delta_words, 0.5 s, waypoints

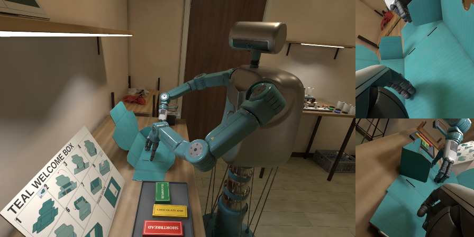R -58 593 1240, -2 100 -9, -12 -9 -99, 31, tips 16 14 108, 16 78 108, 6 44 74. L -106 595 941, -19 98 -5, 32 2 -95, 84, tips 14 4 124, 19 -95 125, 4 -95 125. Base. Camera 611, 3 38 93, 100 -7 0

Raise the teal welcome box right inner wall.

R left 2 up 41 near 37 tipnear 7 tipleft 1 close 5t500505497i500499500m500500500 L right 2 down 16 near 5 tipright 1 close 2t502497500i502500501m500501500 B500500500
